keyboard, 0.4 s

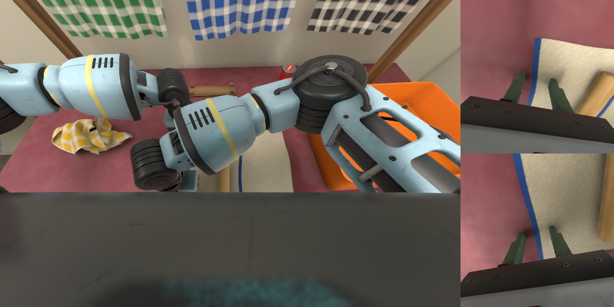R -135 462 106, 0 100 0, 100 0 1, 44. L -132 462 296, 1 100 0, 100 -1 0, 45. Base. Head 0 63. Camera 1275, 0 89 45, 100 0 0

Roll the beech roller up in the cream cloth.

R> f2 x1 L> f4
